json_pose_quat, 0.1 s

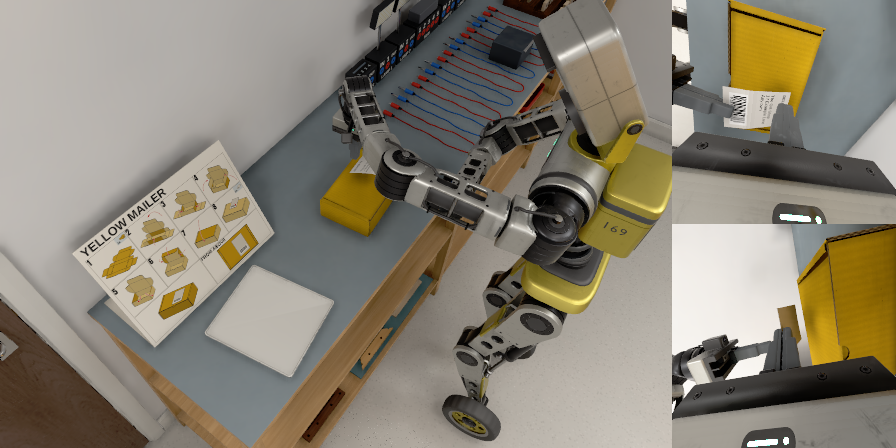R 468 31 129, 96 -23 -13, -14 0 -99, 0. L 556 66 168, 0 0 -100, 100 4 0, 0. Base. Camera 70 925 1184, 32 -50 -80, -85 -53 0
{"right": {"position": [0.468, 0.031, 0.129], "rotation": [0.400, -0.474, 0.584, -0.524], "gripper": 0.000}, "left": {"position": [0.556, 0.066, 0.168], "rotation": [0.001, -0.694, -0.720, -0.001], "gripper": 0.000}, "base": [0.000, 0.000, 0.000]}

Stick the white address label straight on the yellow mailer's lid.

{"right": {"position": [0.467, 0.040, 0.129], "rotation": [0.401, -0.475, 0.583, -0.523]}, "left": {"gripper": 0.001}}
